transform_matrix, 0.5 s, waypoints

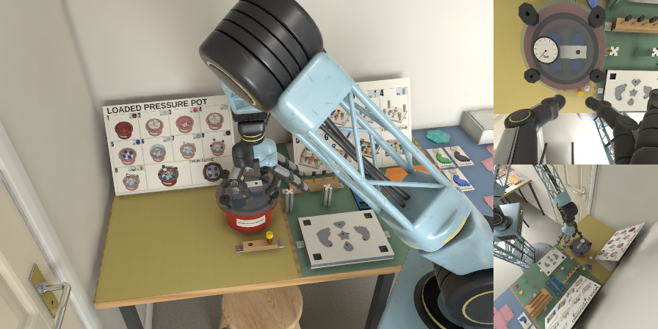R 587 -175 189, -4 -3 -100, -79 -61 5, 35, tips 0 -31 176, 30 125 157, 0 28 178, -30 124 157. Camera 137 536 974, 43 -64 -64, -85 -53 -4
matrix: 0.607 -0.794 -0.038 0.587 -0.795 -0.606 -0.032 -0.175 0.002 0.050 -0.999 0.189; gripper: 0.035; thumb: 0.000 -0.031 0.176; index: 0.030 0.125 0.157; middle: 0.000 0.028 0.178; ring: -0.030 0.124 0.157

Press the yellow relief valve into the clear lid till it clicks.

matrix: 0.763 -0.645 -0.044 0.543 -0.646 -0.761 -0.053 -0.158 0.001 0.068 -0.998 0.111; gripper: 0.032; thumb: 0.000 -0.029 0.176; index: 0.030 0.124 0.157; middle: 0.000 0.027 0.178; ring: -0.030 0.125 0.157
